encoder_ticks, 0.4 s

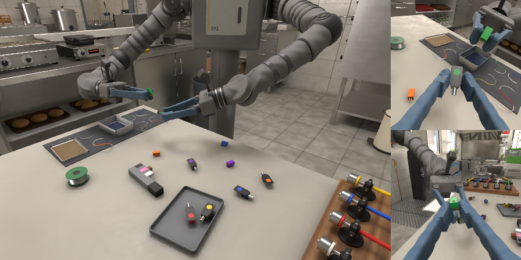R joints 17 48 -20 85 -61 77 -123, 541 -237 157, 26 96 0, 95 -26 17, 10. L joints 80 17 -114 77 9 25 -121, 571 -164 105, 8 -94 -33, -99 -10 4, 18. Camera 1241 33 415, -87 -13 -47, -15 99 -1
2246,2595,1820,3013,1354,2927,648,10,2963,2239,754,2929,2147,2327,667,18

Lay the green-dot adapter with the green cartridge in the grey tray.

2246,2595,1820,3013,1354,2928,648,0,2850,2119,865,2591,1914,2880,372,0
